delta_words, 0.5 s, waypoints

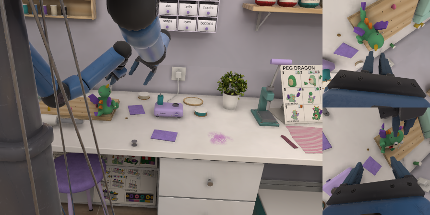R -95 423 1253, -49 86 -12, -82 -41 40, 79. L -223 425 1216, -33 77 55, -70 -59 40, 19. Base. Camera 626, 1 42 91, 100 -4 0

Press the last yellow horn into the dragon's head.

R right 0 L left 85 up 6 near 3 tipaway 6 ccw 32 tipright 17 open 8 B500500500
